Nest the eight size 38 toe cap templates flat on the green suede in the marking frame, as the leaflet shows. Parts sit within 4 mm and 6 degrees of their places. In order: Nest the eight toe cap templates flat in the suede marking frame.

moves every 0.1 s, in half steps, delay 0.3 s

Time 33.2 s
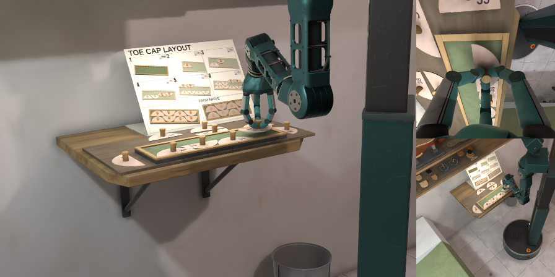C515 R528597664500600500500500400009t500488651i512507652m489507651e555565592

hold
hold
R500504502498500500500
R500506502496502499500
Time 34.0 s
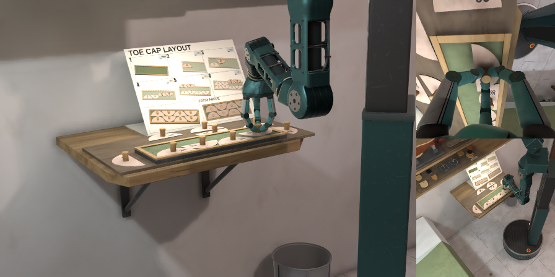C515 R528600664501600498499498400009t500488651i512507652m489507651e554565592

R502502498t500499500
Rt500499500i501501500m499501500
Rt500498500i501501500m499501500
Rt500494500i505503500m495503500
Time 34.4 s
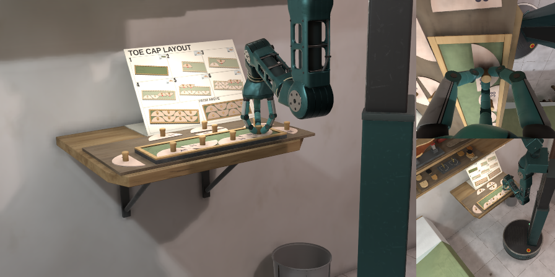C515 R529601664501600498499498400013t500486652i513508652m487507652e555565592

Rt500492500i506503500m494504500
Rt500492500m495503500
Rt500494500
R500496500t500496501
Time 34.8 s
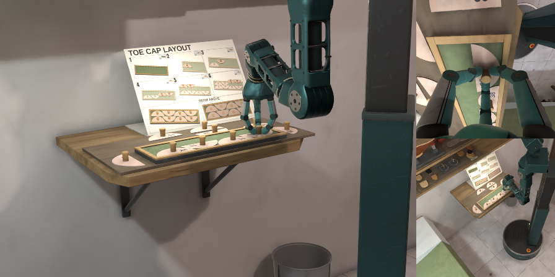C515 R529601664501600498499498400020t500482652i516509652m484509652e555565591

R498474500t500500501
R499452506t500502501
R500454530
R499472559500502500500
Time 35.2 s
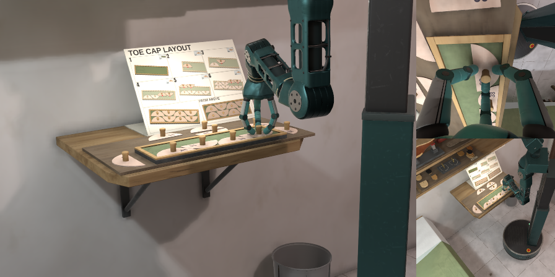C515 R529600664501600498499498400030t500475652i520511652m480511652e555565591

R501488583500504500500
R500496595502504500500
R499500599502504500500
R500502597502504502500
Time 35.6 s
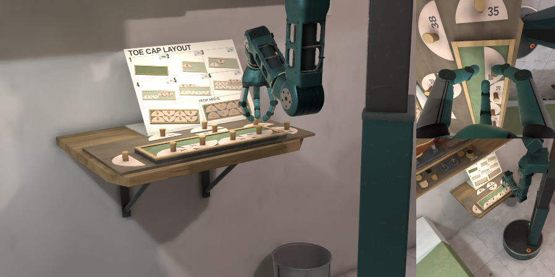C515 R529592673501600498498498400029t500477653i520511652m480511652e551565600

R501508585502504502500
R501516570
R500522544504502499500
R498520518
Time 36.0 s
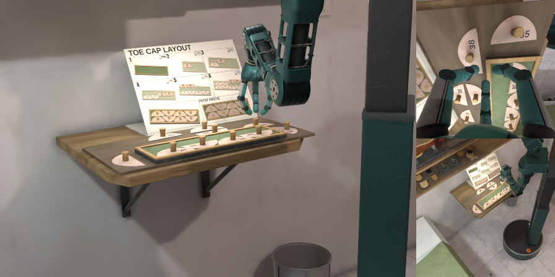C515 R529592694500600499495499400029t500477653i520511652m480511652e546563618

R499512504
R500506500
R500504498
hold
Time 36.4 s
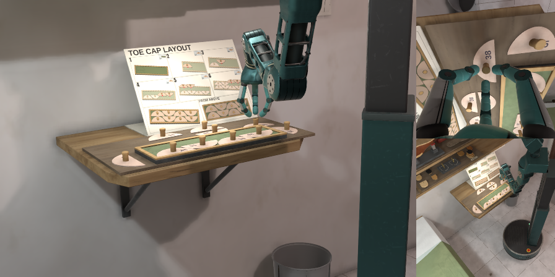C515 R529596702500600499494499400029t500477653i520511652m480511652e544561625

hold
hold
R500512500
R500526498t500504500i498499500m501499501
R502528498t500506500i496498500m503498501
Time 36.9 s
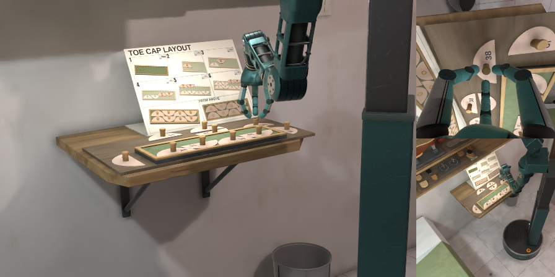C515 R529597702500600500494500400029t500477653i520511652m480511652e545561624

R500524498t500506500m504498500
R500514500t500506500i496497500m505497500
Rt500506500i496497500m505497500
Rt500506500i496497500m505497500
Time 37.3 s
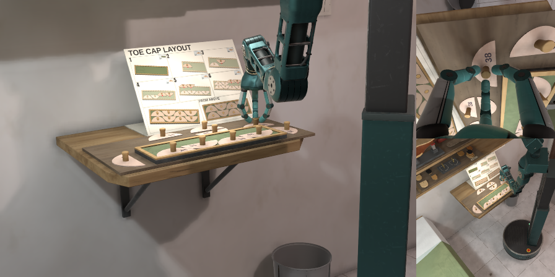C515 R529601702500600500494500400025t500481653i518511652m481511653e545561623

Rt500506500i495497500m505497500
R500498500t500506497i493496496m507496496
R500492500t500516490i480488487m520488486
R500482500t500526482i469482474m532482474
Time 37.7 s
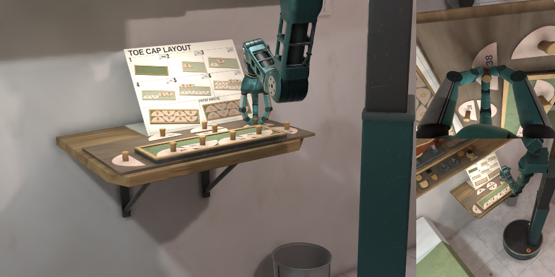C515 R529603702500600500494500400014t500487653i514508653m486508653e545561622

R496464497t500528480i466480470m534480470
R489452489t500527481i466480471m533481471
R468452470t500526482m533481472
R447460448
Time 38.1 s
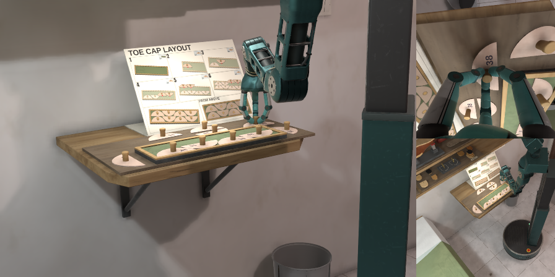C515 R529601702500600500494500400009t500490652i513507652m488507652e545561623

R433478432
R426494425498502500500
R424500425
R422500425
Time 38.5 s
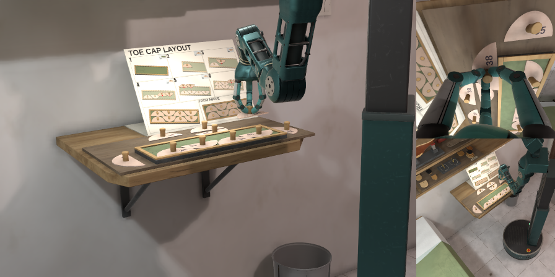C515 R522592696500600501494501400009t500490651i513507652m488507652e543561622

R424500425
R424500425498502500500
R422500425
R422500425
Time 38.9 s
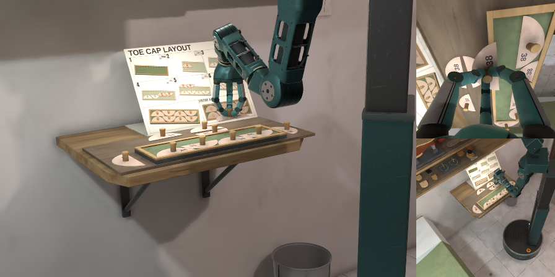C515 R506591679500600500493500400009t500490651i513507652m488507652e539563614

R424500425
R424500425
R424500427498502500500
R424500427
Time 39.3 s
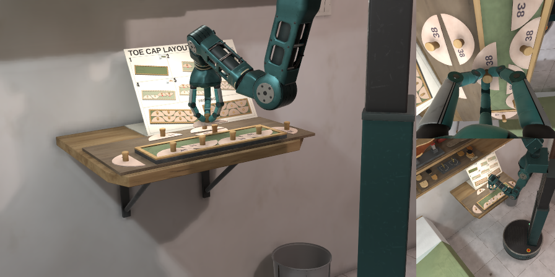C515 R489591663500600500492500400009t500490651i513507652m488507652e534563610

R428504429
R433508436
R454518454
R475526475m533482472
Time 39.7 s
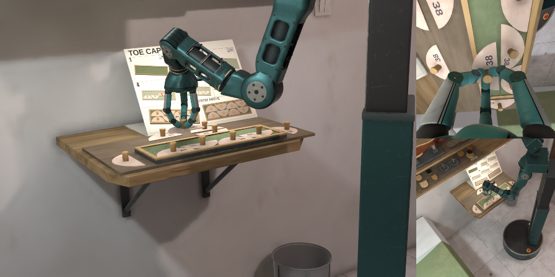C515 R472591647500600500491500400009t500490651i513507652m488507652e526561608

R491528491i465481470m533482472
R498522498m534482472
R500516500m534482472
R500510500i466481471m534482473
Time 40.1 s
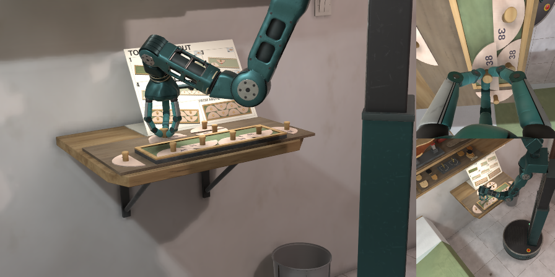C515 R461595637501600500491500400009t500490651i513507652m488507652e520559605

Ri466481471m534483473
R500502500i465481470m534483472
Ri465481470m534483472
Ri465481470m534483472
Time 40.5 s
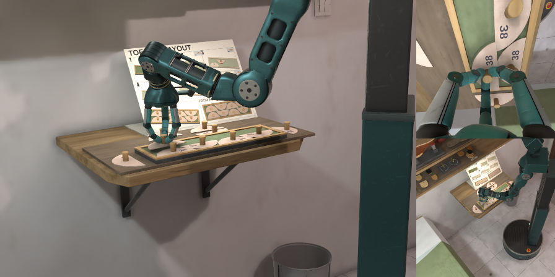C515 R461598636500600499491499400009t500490651i513507652m488507652e521559605

Rt500525483i465481470m534483472
Ri465481470m534483472
R500500500500502500500i465481470m534483472
R501502504500506498500i465481470m534483472
R499506508498506496500i465481470m534483472
R499508508498504498500i465481470m534483472
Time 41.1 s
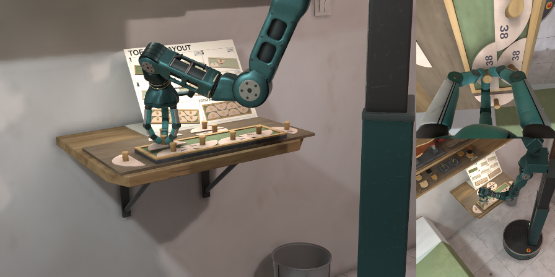C515 R461599636500600499491499400009t500490652i513507652m488507652e521559605

R499508504t500520488i472485479m527487481
R500506500t500507497i489494495m510495495
Rt500499500i501500500m499500500
R500502498t500499500
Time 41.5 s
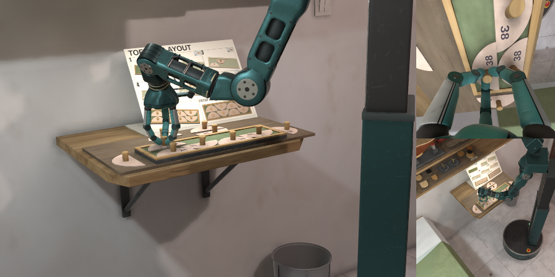C515 R461600638501600498488498401009t500490652i513507652m488507652e519559605

Rt500499499i501501499m499501499
Rt500498499i501501499m499501499
Rt500493500i504503500m496503500
Rt500489500i507504500m493504500
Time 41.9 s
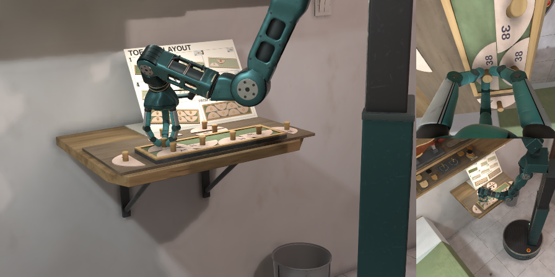C515 R461601637501600498487499401013t500488652i515509653m486508652e520559605

Rt500492501i505503501m495503501
Ri501501500
R500496500
R500474500
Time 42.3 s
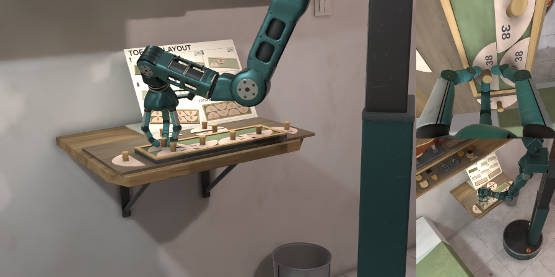C515 R460601637501600498487498401026t500479652i520511652m482511652e520559605

R499452506500504500500
R494456533500518500500
R492474562502534498500
R487488584502548500500
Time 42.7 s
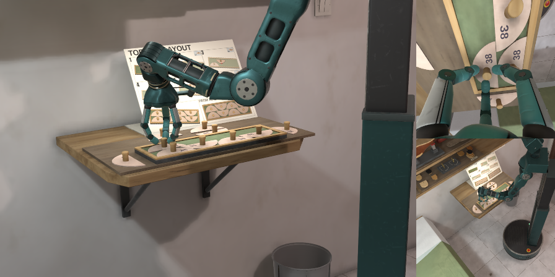C515 R460597637501600498487499401029t500477653i520511652m480512653e519558605

R484498597502554500500
R486500599502554502500
R489500590502552502500
R492500580502546502500
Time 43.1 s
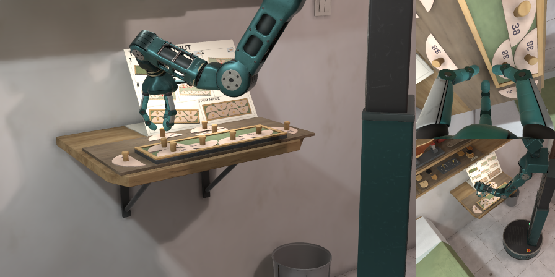C515 R458592652501600499460499408029t500477653i520511652m480512653e511554612

R495502569502540502500
R497510553502532500500
R497520537500522500500
R497520521500512500500
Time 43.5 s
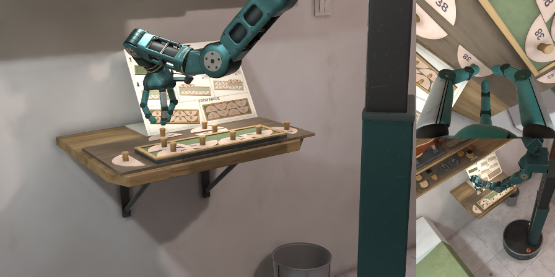C515 R456592671500600500429500429029t500477653i520511652m480512653e502543625

R499516508500506500500
R500510502
hold
R500502500
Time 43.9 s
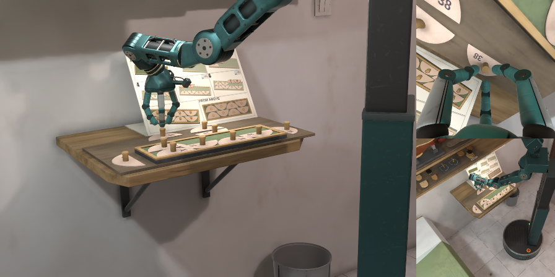C515 R456596678500600499420500440029t500477653i520511652m480512653e497536632

hold
hold
hold
R500512498
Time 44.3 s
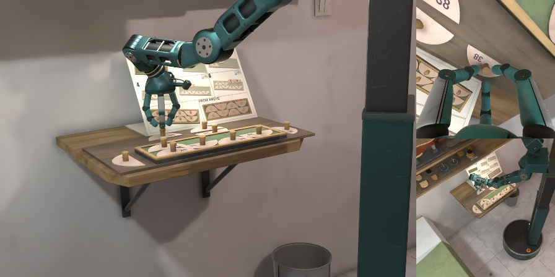C515 R456597678500600500419500441029t500477653i520511652m480512653e497535632

R502526498t500503500i498499500m503498500
R502528500t500505500i496498500m505497500
R502522500t500505500
R500512500t500505500i496498500m505497500
Rt500505500i496498500m505497500
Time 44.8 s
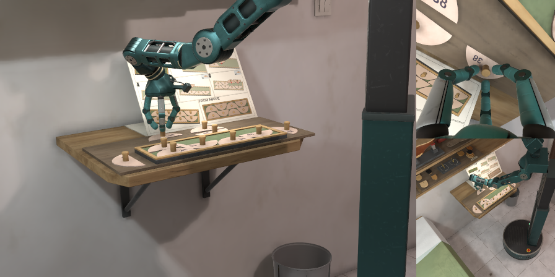C515 R456600678500600500419500441028t500478653i519511652m480511653e497535632

Rt500505500i496498500m505497500
Rt500505500i496498500m505497500
Rt500502499i498499499m503498498
Rt500513493i484491490m517490489
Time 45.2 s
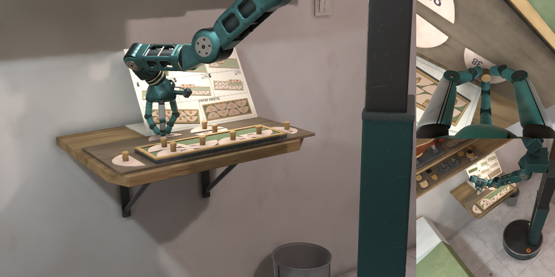C515 R456603678500600500419500441016t500485653i515509652m486508653e497535633

R500492500t500523485i472484479m529484477
R500482500t500528481i466481472m534480470
R498472500502502502500
R496466502507506505500
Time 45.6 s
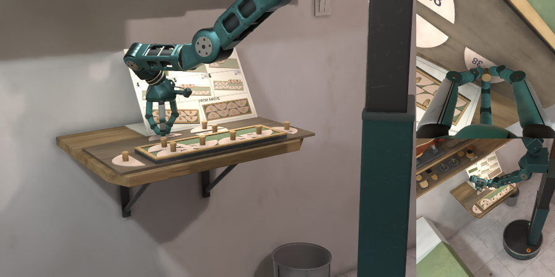C515 R456603678500600500419500441011t500487653i513508652m488507653e497535633

R493460505516512512500m533481472
R487456510523520521500
R479458513530530532500
R474464517535538540500
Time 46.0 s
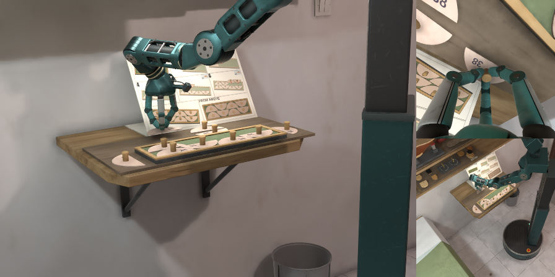C515 R456597678498600502418500442009t500488652i513507652m489506652e498537632

R472472518532542544500
R470478518524544547500
R468482520515548551500
R470482520505548552500
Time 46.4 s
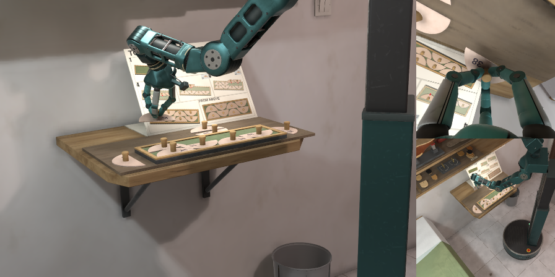C515 R451588682479594526409491460009t500488652i513507652m490506652e503543627

R476482517492548549500
R481486512480548547500
R487492506471548544500
R496498499465546543500
